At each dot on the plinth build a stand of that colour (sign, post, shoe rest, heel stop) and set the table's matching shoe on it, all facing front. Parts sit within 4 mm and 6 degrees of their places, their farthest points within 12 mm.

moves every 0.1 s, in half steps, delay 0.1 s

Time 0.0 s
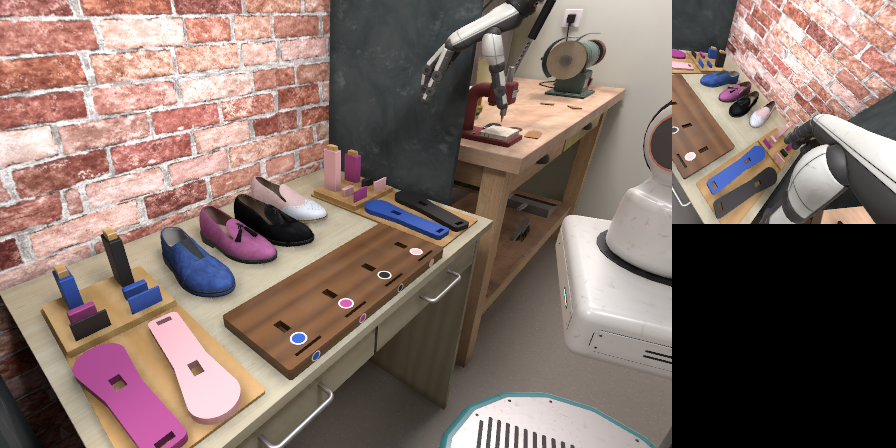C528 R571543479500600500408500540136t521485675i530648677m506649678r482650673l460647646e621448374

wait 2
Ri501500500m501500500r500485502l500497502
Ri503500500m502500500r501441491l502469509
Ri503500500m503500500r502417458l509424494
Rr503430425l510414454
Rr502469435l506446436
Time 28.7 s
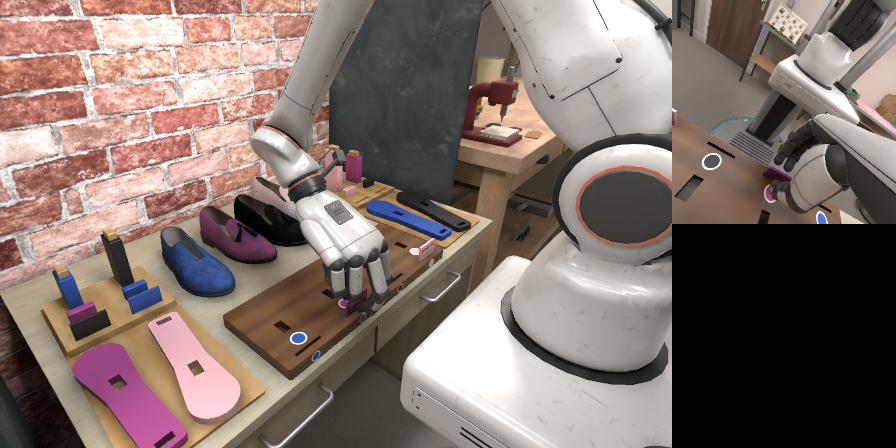C528 R509607386507600499571495430027t521543677i534591678m509591678r486558593l470556585e529465368

R488462499500458502500t500499500
R474468499500438502500
R458476497500428500500
R446482497500426500500
R433488498498426500500
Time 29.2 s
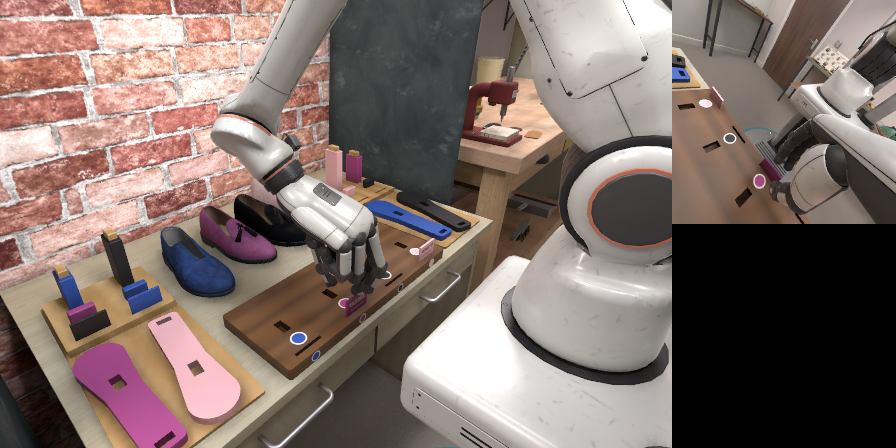C528 R500599386505600502597496478028t521542677i534591678m509591678r486557594l470556585e527462357

R425490498498426502500
R421494497500428502500
R418496499500428502500
R418498501498426502500
R418500503498426502500
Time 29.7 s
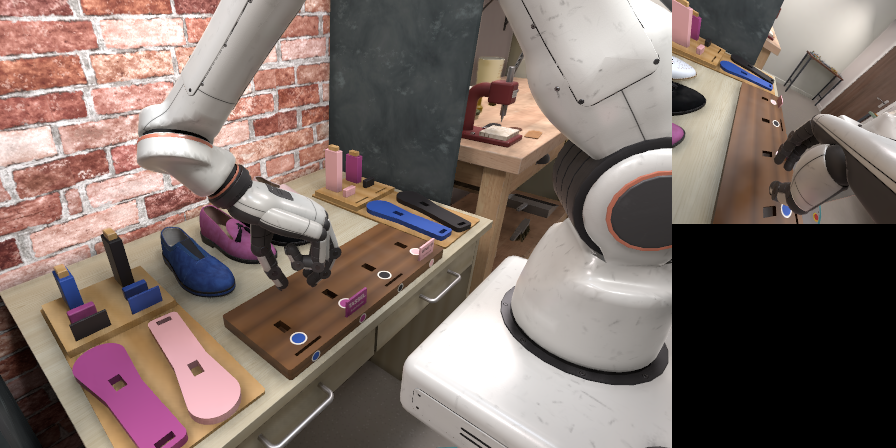C528 R478597386504600502589496546028t521542677i534591678m509591678r486557594l470556585e521464348

R420500503498428502500
R420500503498428502500
R420500503498428502500
R420500503498428502500
R420502503498428502500
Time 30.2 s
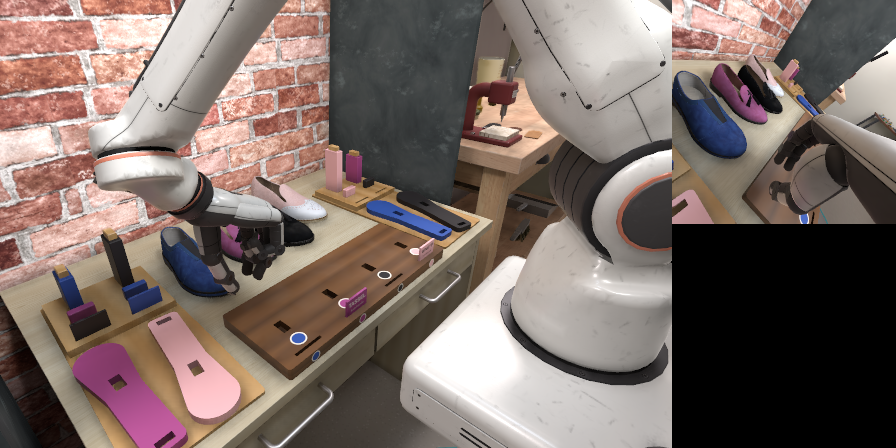C528 R455598387504600501540497592028t521542677i534591678m509591678r486557594l470556585e519465343

R418502503498426502500
R416502503498428502500
R414504502498426502500
R416506503500428502500
R418506501500430502500
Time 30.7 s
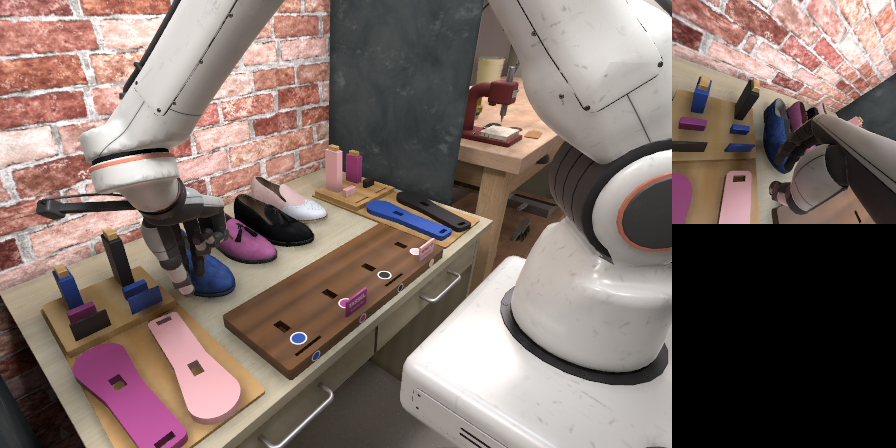C528 R431599388506600503471499596028t521542677i534591678m509591678r486557594l470556585e518466344

R422504502500434502500
R432504502500442502500
R449502501499456504500
R467500501497472503500
R485498503499486504500
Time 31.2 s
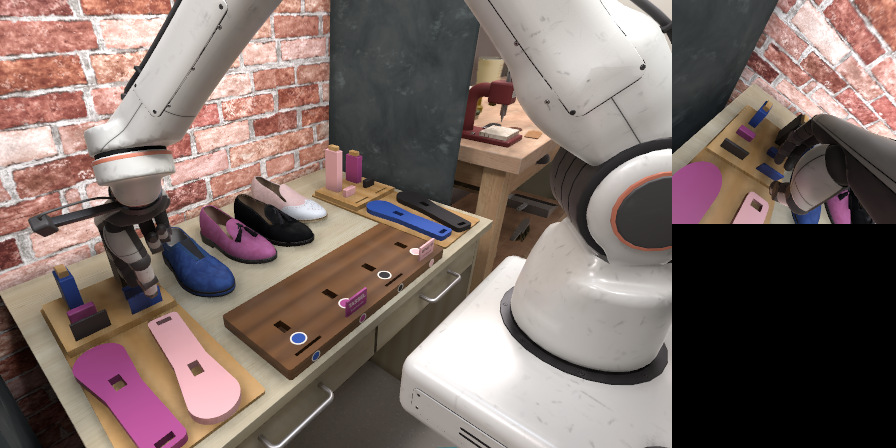C528 R414601388506600505430500572028t521542677i534591678m509591678r486557594l470556585e514469348

hold
hold
hold
hold
hold
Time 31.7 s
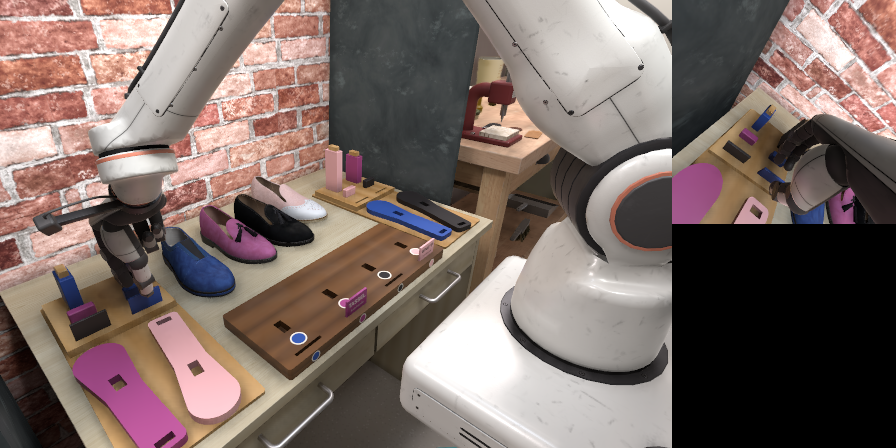C528 R414601388504600506429499571028t521542677i534591678m509591678r486557594l470556585e514469349

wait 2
R503516505498502500500t500504500i500495500m500497500
R503532507t500506500i500494500m500496500
R501536504500502502500i500494500m500495500
R502526500t500505500i500493500m500495500
R502514498t500505500i500494500m500495500
